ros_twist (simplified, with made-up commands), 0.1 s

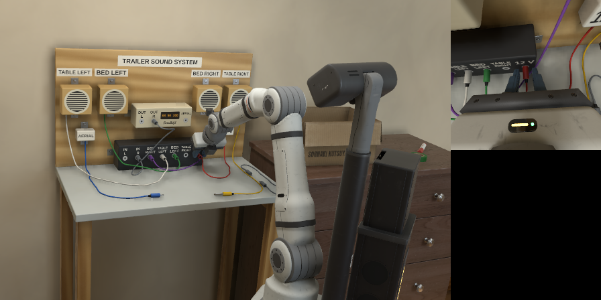R 558 -406 55, 52 -46 -72, -66 -75 0, 26. Base. Camera -257 1293 686, 37 -88 -31, -91 -41 9

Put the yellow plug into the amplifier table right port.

twist: {linear: {x: -0.062, y: 0.056, z: 0.078}, angular: {x: 0.00, y: 0.00, z: 0.13}}
gripper: {position: 0.026}
cmd_vel: {linear: {x: 0.000, y: 0.000}, angular: {z: 0.00}}
